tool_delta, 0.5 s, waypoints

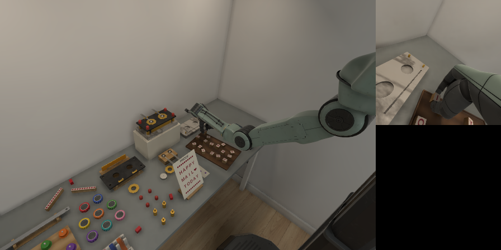R 162 874 1067, -1 100 1, 71 0 70, 8, tips 19 36 148, 21 74 150, 8 52 84, -13 49 74. Base. Camera 931, 3 62 79, 100 -5 0

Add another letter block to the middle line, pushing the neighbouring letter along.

R470536436507492466492t502513497i502488496m500500493r500501495
